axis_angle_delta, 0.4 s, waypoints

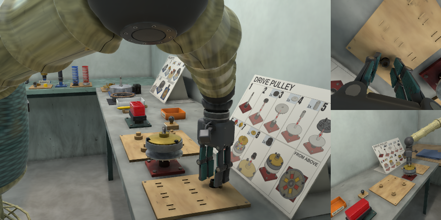R 589 -394 841, -1 -1 -100, -23 97 0, 36. Camera 122 -948 1186, 49 84 -23, 87 -50 0

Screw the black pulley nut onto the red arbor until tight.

position: 0.0 0.0 -0.3; rotation: -0.46 -0.89 0.01 0.3
